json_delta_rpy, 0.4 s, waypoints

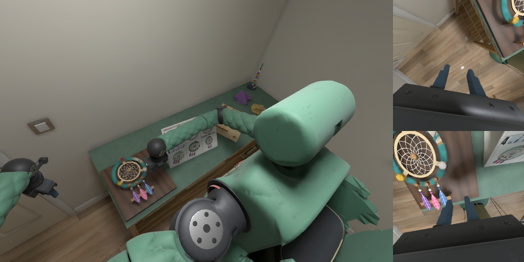R 474 143 213, 0 1 -100, 0 -100 -1, 28. L 585 594 287, 0 0 -100, -75 -66 0, 42. Base. Camera 62 371 1130, 42 -49 -76, -61 -78 16

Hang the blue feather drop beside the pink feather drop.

{"right": {"position": {"x": -44.4, "y": -68.7, "z": 29.4}, "rotation": {"roll": -0.1, "pitch": 0.2, "yaw": 0.8}}, "left": {"position": {"x": 0.2, "y": 0.3, "z": -0.3}}}
